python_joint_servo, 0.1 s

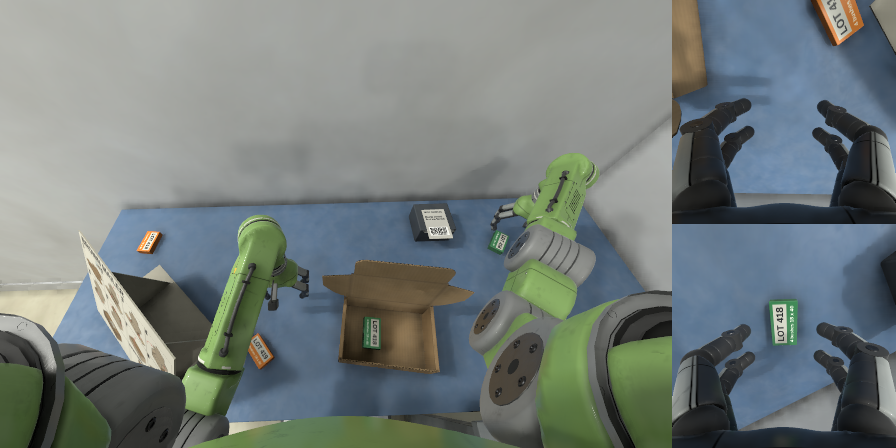R joints 41 37 34 20 36 -111 -57, 521 -575 85, 0 0 -100, 61 79 0, 73, tips 18 -45 147, 18 44 146, -18 45 147, -18 -45 146. L joints -16 -64 94 76 51 -136 -23, 339 122 122, 0 0 -100, 0 100 0, 73, tips 18 45 147, 18 -45 147, -18 -45 147, -18 44 147. Torso joints 735. Base. Head -2 56. Camera 104 -4 770, 56 -2 -83, -3 -100 0
right.servo_j([0.709, 0.645, 0.599, 0.350, 0.632, -1.942, -0.994])
right.gripper.move(0.073)
right.move_thumb(0.018, -0.045, 0.147)
right.move_index(0.018, 0.044, 0.146)
right.move_middle(-0.018, 0.045, 0.147)
right.move_ring(-0.018, -0.045, 0.146)
left.servo_j([-0.280, -1.116, 1.645, 1.333, 0.888, -2.367, -0.399])
left.gripper.move(0.073)
left.move_thumb(0.018, 0.045, 0.147)
left.move_index(0.018, -0.045, 0.147)
left.move_middle(-0.018, -0.045, 0.147)
left.move_ring(-0.018, 0.044, 0.147)
torso.move(0.735)
base.move(0.000, 0.000, 0.000)
head.move(-0.033, 0.978)

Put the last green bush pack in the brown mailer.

right.servo_j([0.709, 0.648, 0.570, 0.355, 0.617, -1.912, -1.009])
right.gripper.move(0.070)
right.move_thumb(0.018, -0.043, 0.146)
right.move_index(0.018, 0.041, 0.146)
right.move_middle(-0.018, 0.042, 0.146)
right.move_ring(-0.018, -0.042, 0.146)
left.move_ring(-0.018, 0.045, 0.147)
